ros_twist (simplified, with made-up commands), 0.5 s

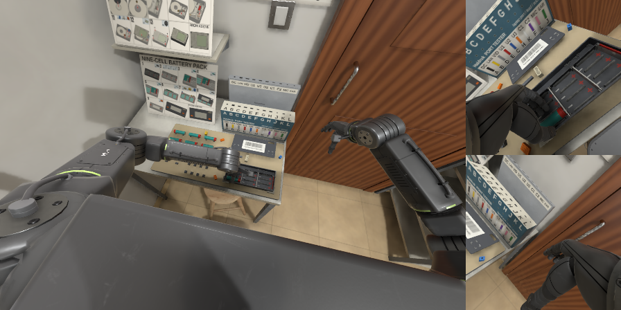R 527 -263 214, 0 0 -100, 99 14 0, 81, tips 13 -10 103, 18 89 104, 3 89 105, -11 90 102, -24 88 86. L 377 63 49, -34 0 -94, -94 1 34, 27, tips 12 -19 105, 19 -59 106, 5 -59 105, -8 -35 52, -18 -34 46. Base. Head 12 60. Camera 119 13 695, 49 11 -87, 21 -98 0

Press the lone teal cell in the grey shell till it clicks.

right_twist: {linear: {x: 0.000, y: 0.000, z: 0.000}, angular: {x: 0.00, y: 0.00, z: 0.00}}
right_gripper: {position: 0.081}
right_thumb: {thumb_x: 0.000, thumb_y: 0.000, thumb_z: 0.000}
right_index: {index_x: 0.000, index_y: 0.000, index_z: 0.000}
right_middle: {middle_x: 0.000, middle_y: 0.000, middle_z: 0.000}
right_ring: {ring_x: 0.000, ring_y: 0.000, ring_z: 0.000}
right_little: {little_x: 0.000, little_y: 0.000, little_z: 0.000}
left_twist: {linear: {x: -0.020, y: 0.003, z: 0.009}, angular: {x: 0.00, y: 0.00, z: -0.02}}
left_gripper: {position: 0.027}
left_thumb: {thumb_x: 0.000, thumb_y: 0.000, thumb_z: 0.000}
left_index: {index_x: 0.000, index_y: 0.000, index_z: 0.000}
left_middle: {middle_x: 0.000, middle_y: 0.000, middle_z: 0.000}
left_ring: {ring_x: 0.000, ring_y: 0.002, ring_z: 0.006}
left_little: {little_x: -0.001, little_y: 0.000, little_z: 0.003}
cmd_vel: {linear: {x: 0.000, y: 0.000}, angular: {z: 0.000}}
head: {pan: 0.00, tilt: 0.00}
